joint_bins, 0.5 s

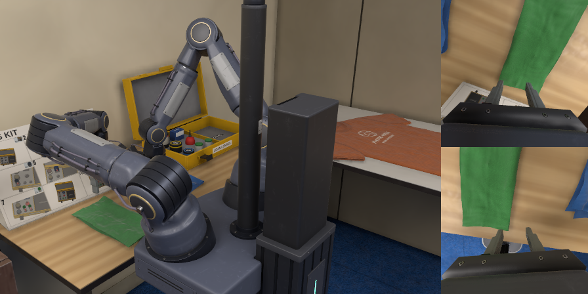R joints -15 46 11 119 -51 35 55, 361 -57 83, 0 0 -100, 26 -96 0, 48. L joints 4 78 51 67 -74 76 -109, 565 -2 83, 0 0 -100, -26 97 0, 48. Torso joints 533. Base. Camera -585 792 778, 58 -72 -38, -77 -63 0

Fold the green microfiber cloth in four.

134 130 139 119 129 140 96 119 144 117 130 149 127 125 158 117 127 128 128 128
